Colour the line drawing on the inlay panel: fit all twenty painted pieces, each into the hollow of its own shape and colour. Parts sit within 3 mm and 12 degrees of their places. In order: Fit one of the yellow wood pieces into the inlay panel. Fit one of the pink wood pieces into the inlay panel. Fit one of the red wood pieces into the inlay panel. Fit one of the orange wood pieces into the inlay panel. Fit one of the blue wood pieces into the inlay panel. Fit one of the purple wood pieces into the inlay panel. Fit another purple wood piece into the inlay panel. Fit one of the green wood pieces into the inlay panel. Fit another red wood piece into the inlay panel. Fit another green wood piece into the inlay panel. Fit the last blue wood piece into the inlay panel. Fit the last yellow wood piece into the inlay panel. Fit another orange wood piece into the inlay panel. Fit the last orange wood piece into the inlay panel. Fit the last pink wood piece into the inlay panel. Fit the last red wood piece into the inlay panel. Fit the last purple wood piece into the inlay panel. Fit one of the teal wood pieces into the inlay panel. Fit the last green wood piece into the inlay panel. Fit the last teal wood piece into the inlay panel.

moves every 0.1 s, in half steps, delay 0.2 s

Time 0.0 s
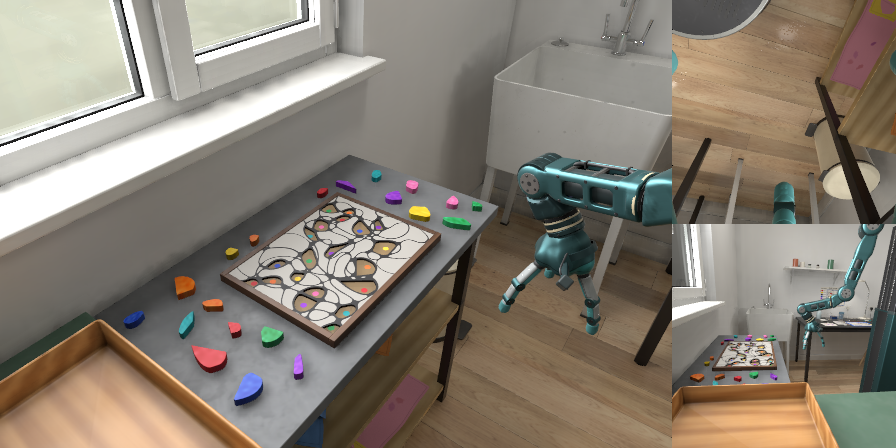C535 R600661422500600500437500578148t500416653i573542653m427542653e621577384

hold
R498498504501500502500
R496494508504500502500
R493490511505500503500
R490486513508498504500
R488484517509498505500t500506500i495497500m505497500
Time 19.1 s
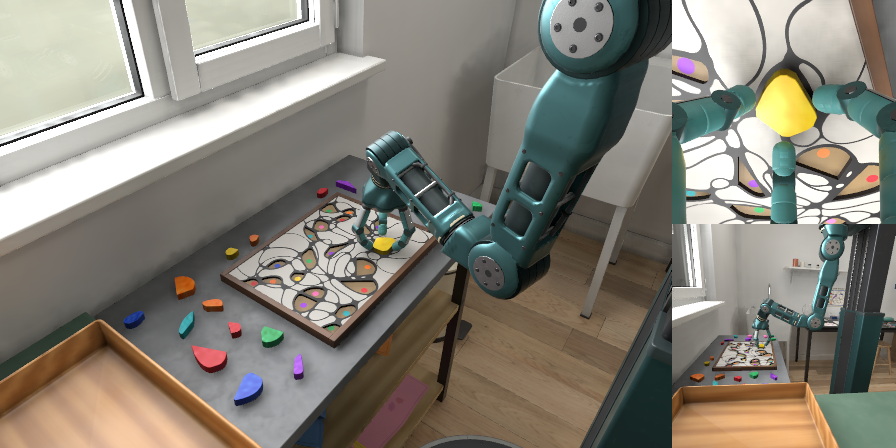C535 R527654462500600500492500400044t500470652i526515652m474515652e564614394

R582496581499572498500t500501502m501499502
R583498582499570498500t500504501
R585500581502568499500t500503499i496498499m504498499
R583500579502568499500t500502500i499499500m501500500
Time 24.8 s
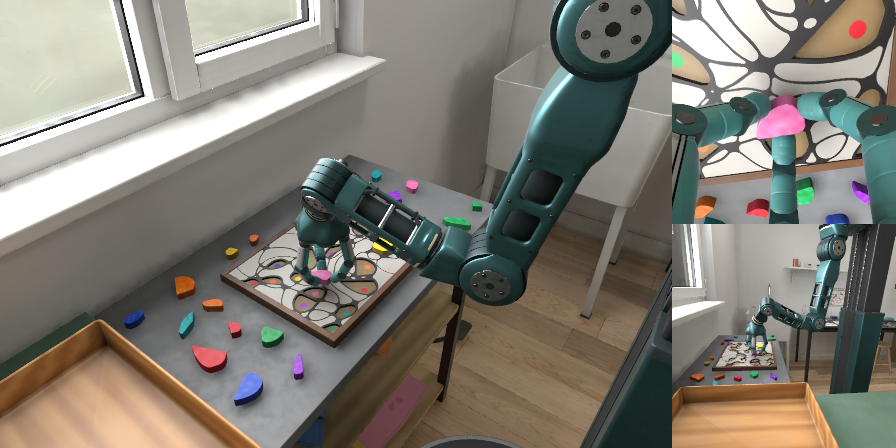C535 R496652430501600500524500403024t500480653i517510653m483510653e559613390

R499504498
R500500500498500501500
hold
hold
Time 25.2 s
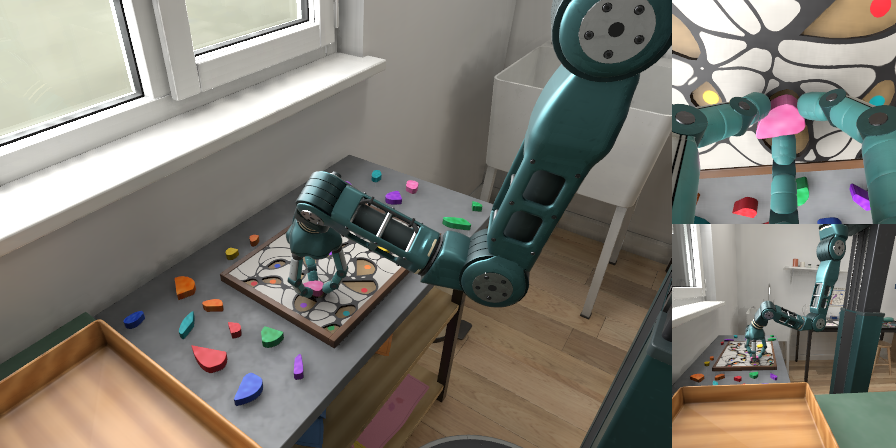C535 R493655428500600500529500404024t500480653i517510653m483510653e559613390

R501500502
R502502503
R501504502
R500506500
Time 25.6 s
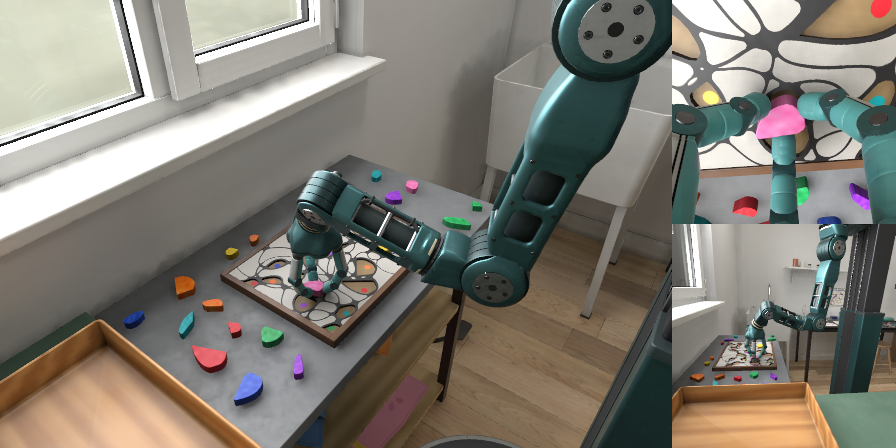C535 R493655428500600499529500404024t500480653i517510653m483510653e559613390

R500506500
R500506500
hold
hold
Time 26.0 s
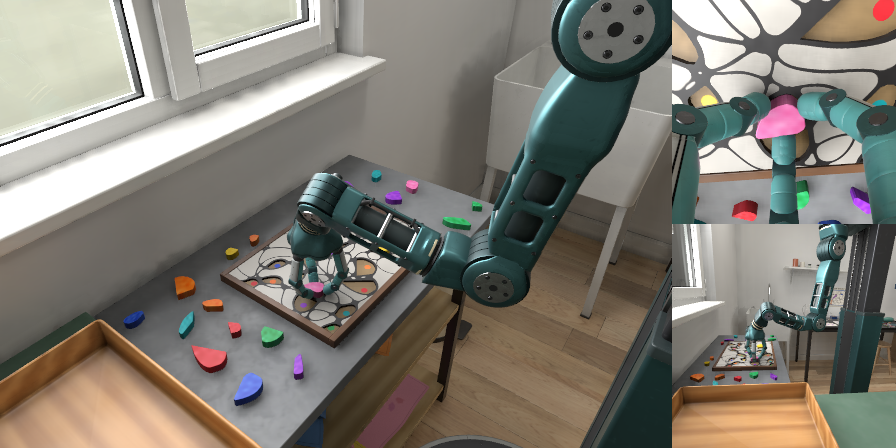C535 R493656428500600499529500404024t500480653i517510653m483510653e559613390

Rt500503499i497498499m503498499
Rt500501500i499499500m501499500
Rt500499500i501500500m499500500
Rt500499500i501501500m499501500
Rt500498500i502501500m498501500
Rt500497500i503501500m498501500
Rt500496500i504502500m497502500
Rt500496500
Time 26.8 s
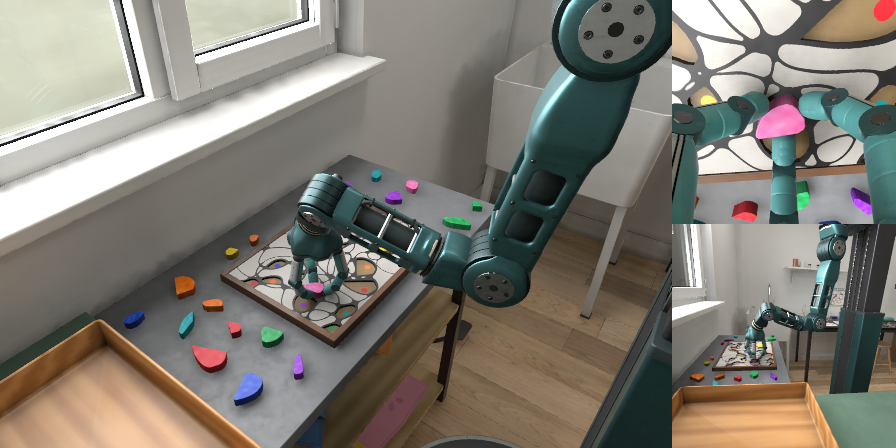C535 R493657428500600499529500404027t500479653i518511653m481511653e559613390

Rt500496500i503502500
hold
Ri502501500
hold
Rt500500499i500500499m502499499
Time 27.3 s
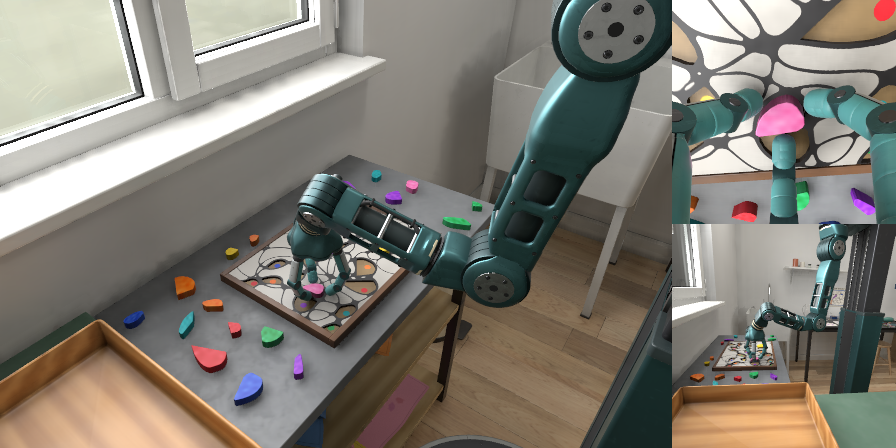C535 R493657428500600499529500404035t500474652i522513652m478512653e559613390

Rt500503499i495497499m505497498
Rt500504499
R498496501t500505499i494497498m505497498
R496474498t500499501i501500501m498501501
R485454491500504500500t500498501i503502501m496502501
R453462473500512500500
